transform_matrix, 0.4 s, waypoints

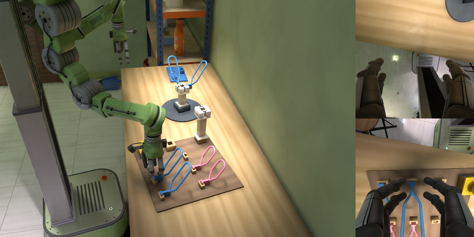R 309 -500 876, -3 2 -100, -2 100 2, 37, tips 18 -26 147, 18 27 147, -18 27 147, -18 -26 147. L 340 186 1046, 0 0 -100, 0 -100 0, 126, tips 18 74 147, 18 -74 147, -18 -74 147, -18 74 147. Base. Camera 102 -1337 1737, 28 76 -59, 94 -33 1
right matrix: -0.999 -0.023 -0.035 0.309 -0.024 1.000 0.017 -0.500 0.034 0.018 -0.999 0.876; gripper: 0.037; thumb: 0.018 -0.026 0.147; index: 0.018 0.027 0.147; middle: -0.018 0.027 0.147; ring: -0.018 -0.026 0.147
left matrix: 1.000 0.000 0.000 0.340 0.000 -1.000 -0.001 0.186 0.000 0.001 -1.000 1.046; gripper: 0.126; thumb: 0.018 0.074 0.147; index: 0.018 -0.074 0.147; middle: -0.018 -0.074 0.147; ring: -0.018 0.074 0.147
base: 0.000 0.000 0.000

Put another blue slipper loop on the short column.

right matrix: -0.999 -0.016 -0.033 0.306 -0.016 1.000 0.001 -0.509 0.033 0.001 -0.999 0.862; thumb: 0.018 -0.027 0.147; ring: -0.018 -0.027 0.147
left matrix: 1.000 0.000 0.001 0.340 0.000 -1.000 0.000 0.186 0.001 0.000 -1.000 1.046
